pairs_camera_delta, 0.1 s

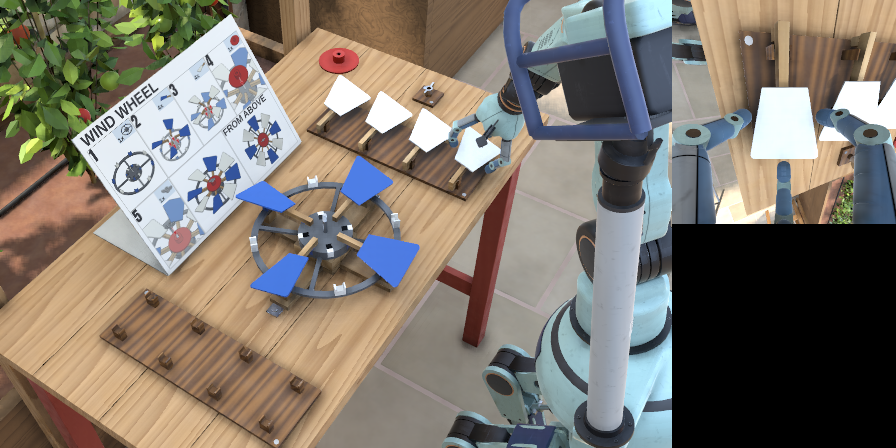R 285 -154 1602, -25 46 85, -41 -85 34, 82, tips 0 -49 147, 43 24 147, -42 24 146. Base. Camera 1157, -2 -66 -75

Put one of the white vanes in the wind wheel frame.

position x=+0 y=+0 z=+0 rotation rx=+0.1 ry=+0.0 rz=+0.0 grip=+1 thumb thumb_x=+0 thumb_y=+0 thumb_z=+0 index index_x=+1 index_y=+0 index_z=+0 middle middle_x=-1 middle_y=+1 middle_z=+0
